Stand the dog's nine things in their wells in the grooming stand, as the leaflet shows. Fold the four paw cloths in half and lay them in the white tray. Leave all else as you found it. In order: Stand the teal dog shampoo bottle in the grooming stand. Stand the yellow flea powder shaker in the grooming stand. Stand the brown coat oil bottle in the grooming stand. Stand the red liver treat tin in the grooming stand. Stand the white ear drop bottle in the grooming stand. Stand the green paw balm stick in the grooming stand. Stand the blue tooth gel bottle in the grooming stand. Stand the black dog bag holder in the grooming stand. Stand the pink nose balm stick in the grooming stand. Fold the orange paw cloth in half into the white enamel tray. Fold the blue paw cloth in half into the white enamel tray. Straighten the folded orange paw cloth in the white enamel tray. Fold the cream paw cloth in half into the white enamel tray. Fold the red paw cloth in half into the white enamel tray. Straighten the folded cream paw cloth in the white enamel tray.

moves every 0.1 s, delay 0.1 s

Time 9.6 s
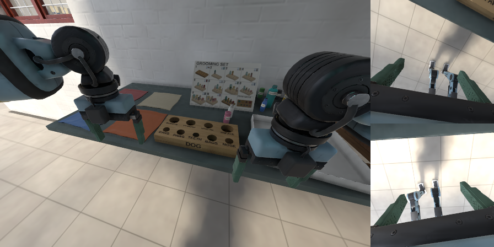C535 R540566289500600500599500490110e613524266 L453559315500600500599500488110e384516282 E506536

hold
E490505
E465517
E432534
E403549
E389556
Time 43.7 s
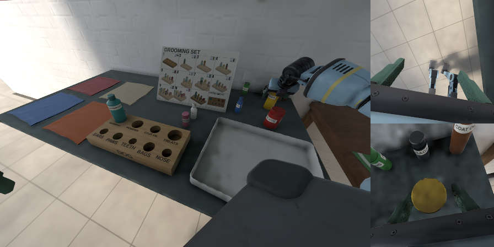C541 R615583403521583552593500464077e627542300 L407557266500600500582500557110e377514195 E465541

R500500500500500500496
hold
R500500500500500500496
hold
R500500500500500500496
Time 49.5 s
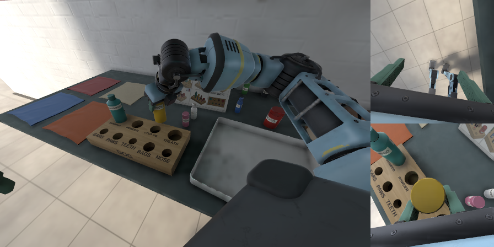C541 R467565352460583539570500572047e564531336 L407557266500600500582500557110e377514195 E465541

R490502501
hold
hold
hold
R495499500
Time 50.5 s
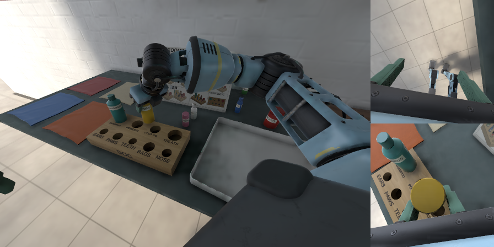C541 R454567353458582539568500573047e553531336 L407557266500600500582500557110e377514195 E465541

R479506500
R481506501
R486506501
R490505500
hold
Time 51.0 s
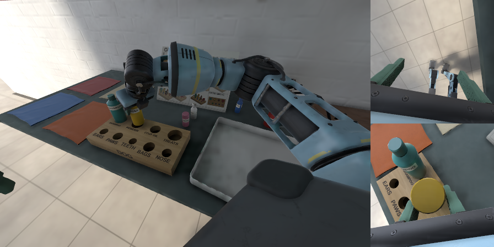C541 R445570353458582538567500574047e544532335 L407557266500600500582500557110e377514195 E465541

R499500500
hold
hold
R499500500
R498501500
R499502500500501500500
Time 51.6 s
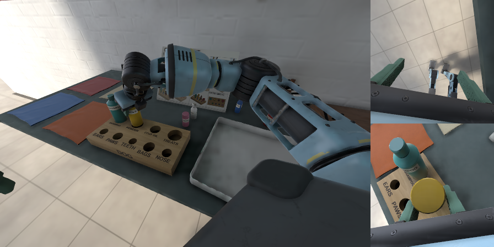C541 R443571353458582538567500574047e543533335 L407557266500600500582500557110e377514195 E465541

R500502499
R500503499
R500503500
R500504500
R500504500
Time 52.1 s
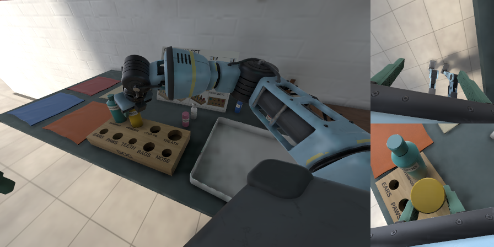C541 R443573353458582539568500573047e543533335 L407557266500600500582500557110e377514195 E465541

hold
hold
hold
R500503500
R500507500
R501510500
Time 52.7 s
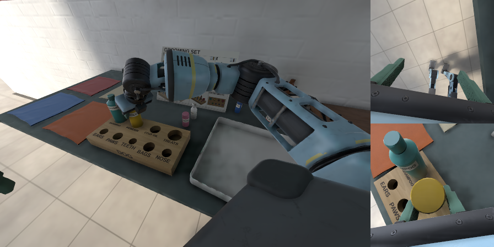C541 R443575353458582539568500573047e543534335 L407557266500600500582500557110e377514195 E465541

R501509500
R500507500
R500505500
R500504500
R500503500
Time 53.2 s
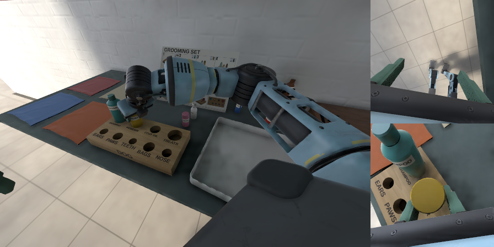C541 R443579353458582539568500573047e543536336 L407557266500600500582500557110e377514195 E465541

hold
hold
R500500500500500500523
hold
hold
hold
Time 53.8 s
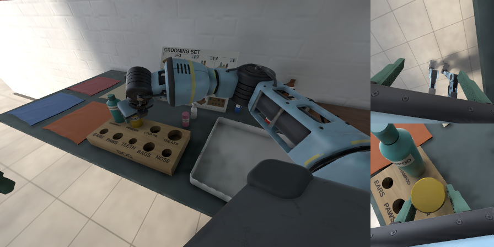C541 R443579353458582539568500573070e543536336 L407557266500600500582500557110e377514195 E465541

hold
hold
R504492496
R509481491
R514470486
R520464483
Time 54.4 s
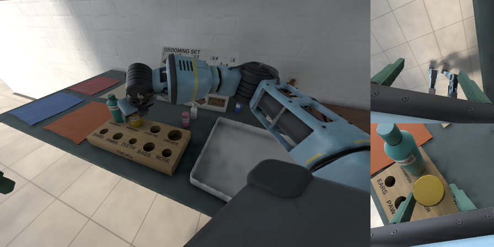C541 R446574350458582539568500573070e547533336 L407557266500600500582500557110e377514195 E465541

R527466485500501500500
R534472490500503500500
R539480501500509500500
R542487511500514501500e531491498
R543492515500516501500
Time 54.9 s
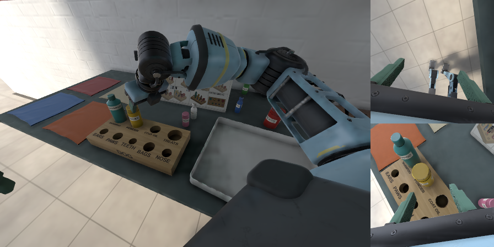C541 R463559346462582543575500567070e562526336 L407557266500600500582500557110e377514195 E465541

R543495516501517500500
R544497516501516500500
R547499516501515500500
R549500514501513500500
R549500511501512500500
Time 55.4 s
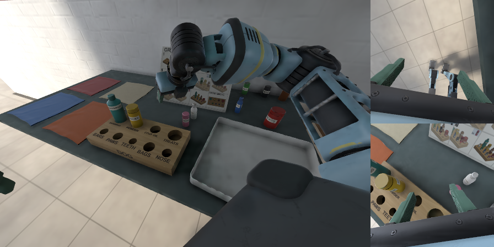C541 R488556355475580554591500542070e580527333 L407557266500600500582500557110e377514195 E465541

R550500510501512500500
R550500510501511500500e539503485
R549500509501510500500
R549501508501510500500
R550501508502510500500
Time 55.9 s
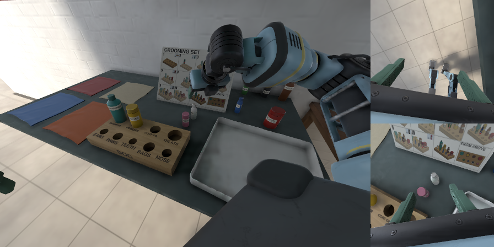C541 R515557360486579560597500522070e601531324 L407557266500600500582500557110e377514195 E465541

R550501508502509500500
R550501508501509500500
R550501509501509500500
R550502509501509500500
R550502509501509499500
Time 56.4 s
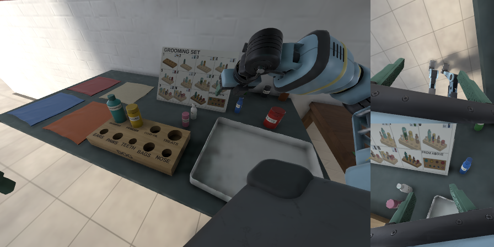C541 R543557365496577563600501505070e619538311 L407557266500600500582500557110e377514195 E465541

R549502510501509499500
R549501512501509500500
R549502513502508500500e519511475
R549502513502508499500e516511478
R548502515501509499500e511508480
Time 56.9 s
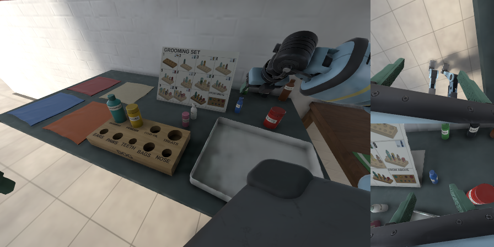C541 R570558371507576565599500489070e629543296 L407556266500600500582500557110e377514195 E465541

R547502517501509500500e509506484
R546504519501508500500e507506487 Le501495499
R545504520501508499500e505503491
R545505521502508499500e503501493
R544507522502508499500e502503495
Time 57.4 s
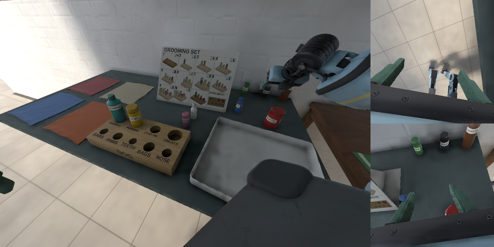C541 R596560381518574564596500473070e633545290 L407557266500600500582500557110e377513195 E465541

R543506524502508499500e500501500
R542507525501507499500e498499504
R541508526501507499500
R540507527502507499500
R539508528502506499500
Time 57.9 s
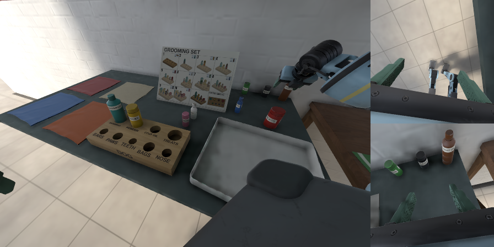C541 R619564395528573563592500460070e632545292 L407557266500600500582500557110e377513195 E465541

R538508528501506500500
R535508527501506500500
R530506524502505499500
R523505519502504499500
R515504514501503499500
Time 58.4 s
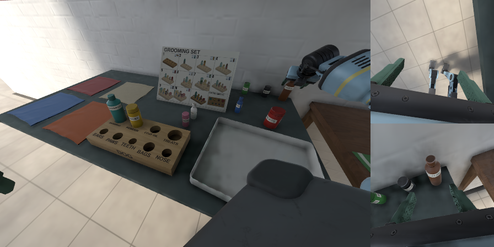C541 R639568409535571561587500450070e627542300 L407557266500600500582500557110e377513195 E465541

R507502508
hold
hold
hold
R502503503
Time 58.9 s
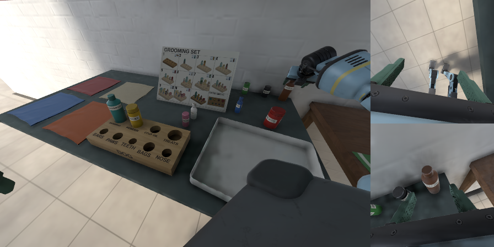C541 R641569412536571561586500449070e625542302 L407557266500600500582500557110e377513195 E465541

R504507507
R505512512
R507516515
R508517515
R508516515
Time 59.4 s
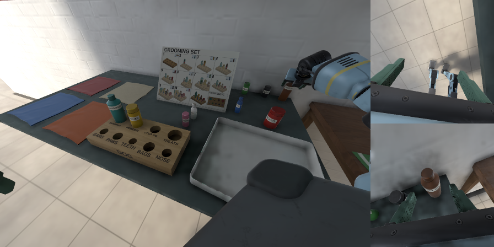C541 R644575418536571561586500449070e621541308 L407557266500600500582500557110e377513195 E465541

R507514514
R506513512
R505510509
R504507507
R502504504
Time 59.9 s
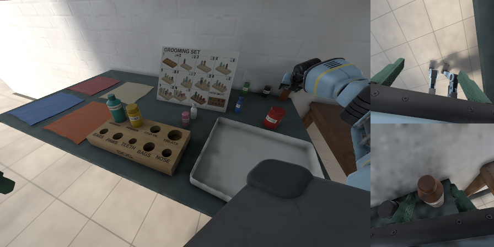C541 R648582424536571561586500449070e614542315 L407557266500600500582500557110e377513195 E465541

hold
hold
hold
R500500499500500500496
hold
R500500500500500500496
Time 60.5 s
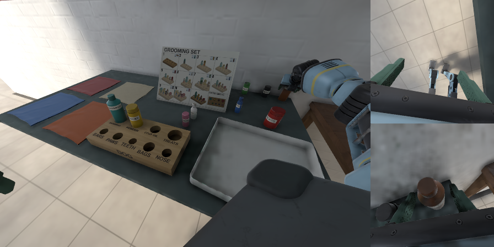C541 R648583425536571561586500449066e614542316 L407557266500600500582500557110e377513195 E465541

R500500501500500500496
R500500500500500500496
R500500500500500500496
R500500500500500500496
R500500500500500500496
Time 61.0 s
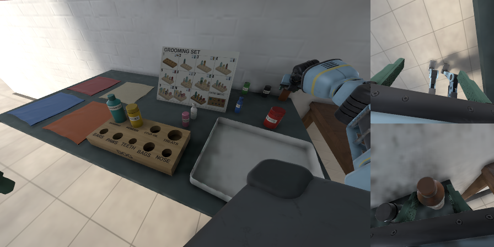C541 R648583425536571561586500449055e613542316 L407557266500600500582500557110e377513195 E465541

R500500500500500500496
R500500500500500500496
R500500500500500500496
R500500500500500500496
R500500500500500500496
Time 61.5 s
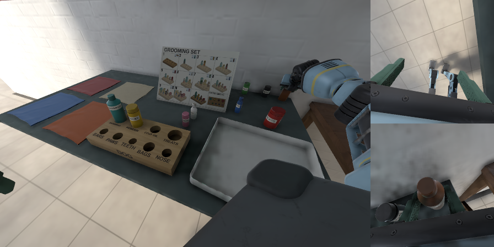C541 R648583425536571561586500449046e613542316 L407557266500600500582500557110e377513195 E465541

R500500500500500500496
R500500500500500500496
R500500500500500500496
hold
R500500500500500501496
hold
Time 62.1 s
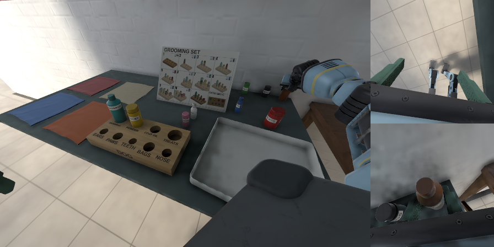C541 R648583425536571561586500449041e613542316 L407557266500600500582500557110e377513195 E465541

R500500500500500500500
hold
hold
R499490499
R498479498
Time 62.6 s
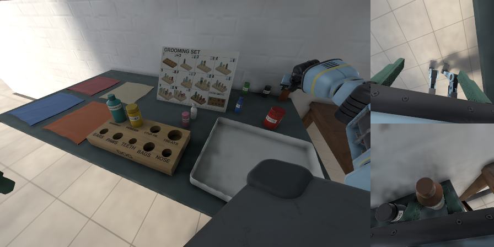C541 R648582425536571561586500449041e614541315 L407557266500600500582500557110e377513195 E465541

R497468493
R493461488
R487463482
R479469477
R473476474
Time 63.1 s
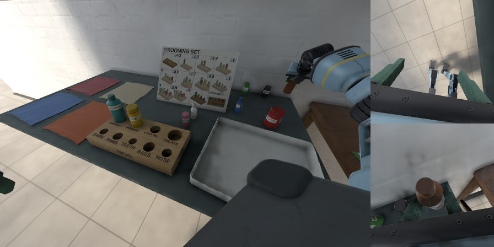C541 R644564418536571561586500449041e621540308 L407557266500600500582500557110e377513195 E465541

R470481472
R467486472
R465491472
R463496473499498501500
R462498473499497501500e507506489 Le500500500
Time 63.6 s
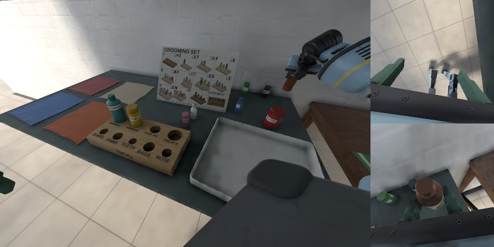C541 R626556403536570561586500449041e628541298 L407557266500600500582500557110e377513195 E465541

R461499474500495500500
R460499476500493500500
R459500477499492500500
R457499478499491500500
R457499478499490501500e502502499
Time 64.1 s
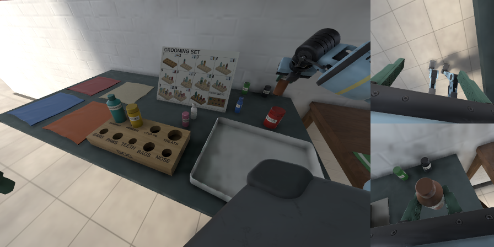C541 R605555389529570565591500459041e631543294 L407557266500600500582500557110e377513195 E465541

R457500478499489501500e501502500
R456500479500489500500e500500502
R456500480500489500500e499499504
R456501480499488501500e497499506
R456500480499488500500e496498508
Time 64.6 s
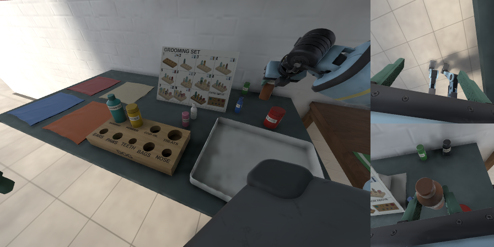C541 R582554377515570569598500478041e630543295 L407556266500600500582500557110e377513195 E465541

R456499480500488500500e494497511
R456499480500489500500
R456500481499489501500
R456501481500489500500
R457501480500489500500
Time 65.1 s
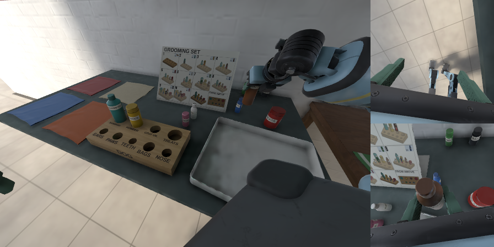C541 R558554366500571570600500500041e625540302 L407556266500600500582500557110e377513195 E465541

R457501480500489500500
R456502481500489500500
R456502481500489501500
R456503482500488501500e479491520
R455503483500487500500e476489520
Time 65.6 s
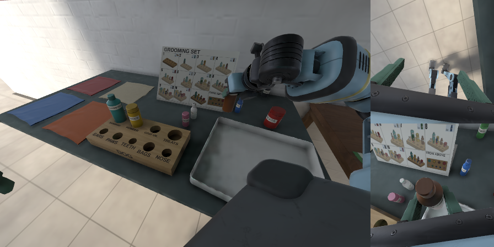C541 R534555355485571569598500520041e615537314 L407556266500600500582500557110e377513195 E465541

R454504485500487500500e474490521
R454504487500487500500
R453504489500486500500
R453506490500485500500
R454509492500485501500
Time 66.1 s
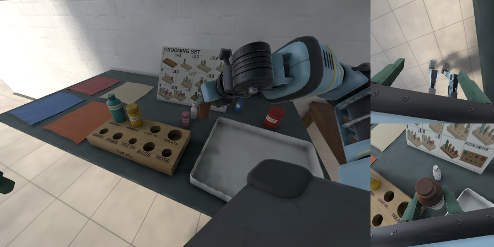C541 R509558348469571563589500545041e599533325 L407556266500600500582500557110e377513195 E465541

R455510493500485501500
R458510495500485500500e475498511
R463510496500487500500
R473507498500490500500
R481505499500493500500
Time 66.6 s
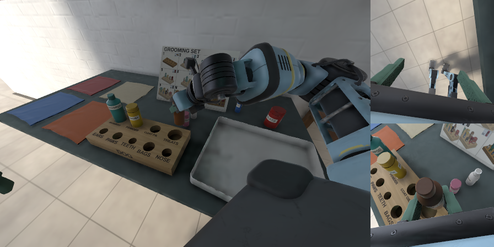C541 R486563345453571553575500566041e587532331 L408556266500600500582500557110e378513195 E465541

R490503500500496500500
hold
hold
hold
R496500500
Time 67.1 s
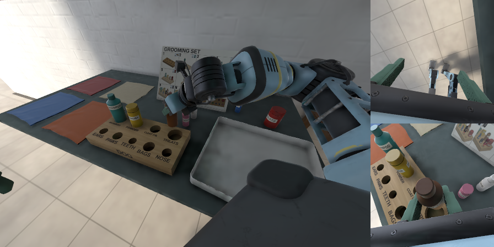C541 R482564345451571550571500570041e585533332 L408556266500600500582500557110e378513195 E465541

R490500500
R483502500499500500500
R479504500
R478505500
R478506500499500500500
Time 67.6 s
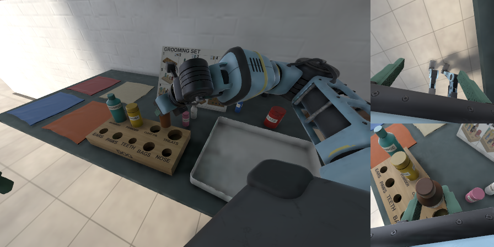C541 R473566345451572549571501570041e576533334 L408556266500600500582500557110e378513195 E465541

R480507500
R483507500
R487506500
R491505499
R496502500
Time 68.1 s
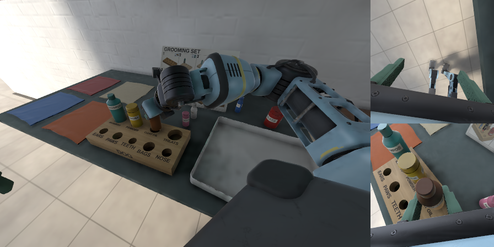C541 R465569345451572549571501570041e567534336 L408556266500600500582500557110e378513195 E465541

hold
R500499500
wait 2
R499500500
R499501500
R499502500
R500502500
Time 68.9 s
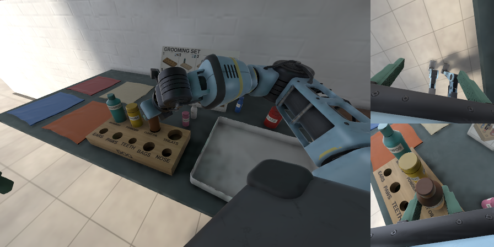C541 R464570345451572549571501570041e566534336 L408556266500600500582500557110e378513195 E465541

R500502500
R500503499
R500504499
R500504500
hold
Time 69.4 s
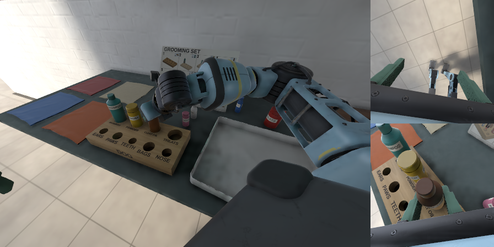C541 R464571345451572549571501570041e566535336 L408556266500600500582500557110e378513195 E465541

hold
hold
R501504500
R501508500
R500509500
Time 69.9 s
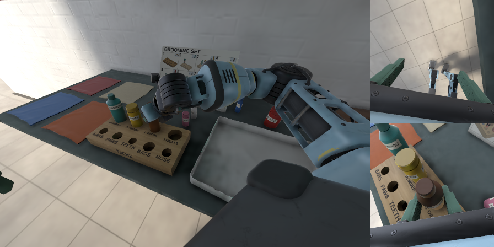C541 R464574345451572549571501570041e566536336 L408556266500600500582500557110e378513195 E465541

R500508499
R500507499
R500506500
R500504500
R500502500
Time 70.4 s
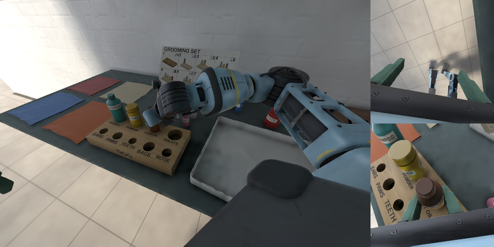C541 R464578345451572549571502570041e566538336 L408556266500600500582500557110e378513195 E465541

hold
R500500500
hold
hold
R500500500500500500537
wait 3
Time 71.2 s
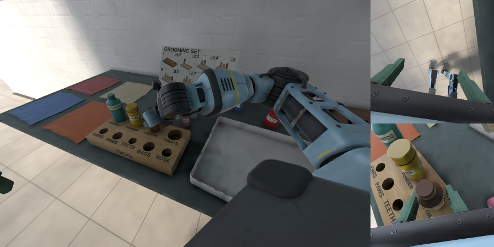C541 R464578345451572549571502570068e566539336 L408556266500600500582500557110e378513195 E465541

hold
hold
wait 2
R505493495
R510484489e506487498
R517474483e512483497
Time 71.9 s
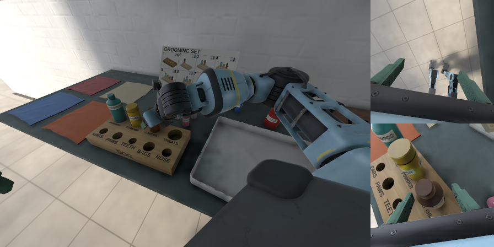C541 R466576343451572549571502570078e568536336 L408556266500600500582500557110e378513195 E465541

R523469480
R530472483500501499500
R536477491500503499500
R541484504498507499500
R544490516497511498500
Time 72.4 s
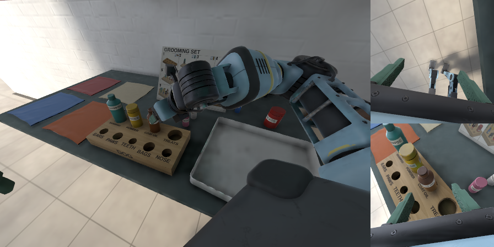C541 R481562336453572551574501568078e582531333 L407557266500600500582500557110e377513195 E465541

R544494524497514497500
R542495527498516497500e527499489
R540496527498516498500e524500489
R540497526497516498500e523501489
R541498524497517498500
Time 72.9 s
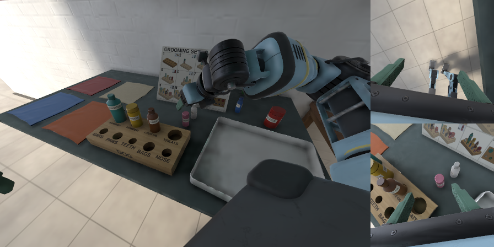C541 R504559349470576557589501545078e597531326 L407556266500600500582500557110e377513195 E465541

R543499520498517498500
R546500515498516498500
R549500509498515499500
R550501505499515500500
R550503503499514500500
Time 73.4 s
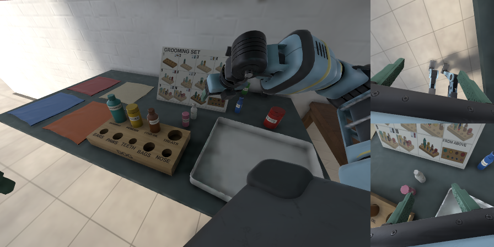C541 R529559358490580560599500516078e611535317 L407557266500600500582500557110e377513195 E465541

R550504502499514500500
R549505501499513500500
R549507500498512499500
R549508499498512499500
R549508497499512500500e523512469
